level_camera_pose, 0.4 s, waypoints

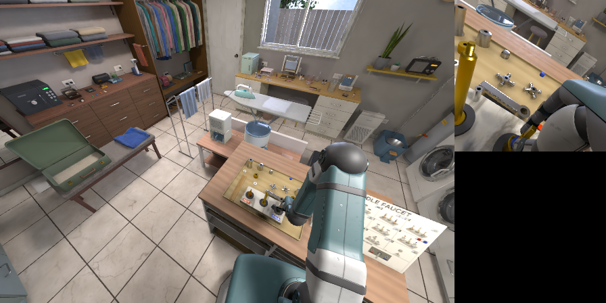R 310 850 383, -17 98 13, 56 -1 83, 1, tips 16 35 124, 16 58 126, 7 45 63. Base. Camera 941, 0 71 70, 100 0 0
R577713346483598513556499583001t500500500i500500500m500500500 B500500500

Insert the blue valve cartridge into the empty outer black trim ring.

R577707346483598513556499583010t500494500i499507499m500499505
